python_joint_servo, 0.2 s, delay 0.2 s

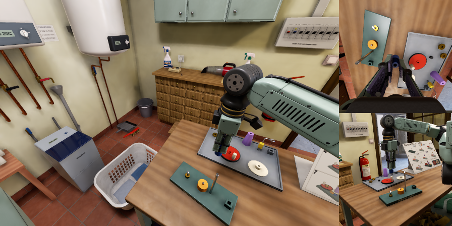R joints 59 108 -65 119 118 -102 -30, 596 36 998, 1 0 -100, 99 11 1, 15. Torso joints 608. Base. Camera 233 43 1356, 72 40 -57, 49 -87 0
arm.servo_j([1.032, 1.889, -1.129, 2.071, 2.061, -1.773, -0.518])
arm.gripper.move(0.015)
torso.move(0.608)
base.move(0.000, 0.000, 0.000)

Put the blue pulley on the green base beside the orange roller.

arm.servo_j([1.163, 1.925, -0.907, 2.199, 2.271, -1.836, -0.423])
arm.gripper.move(0.010)
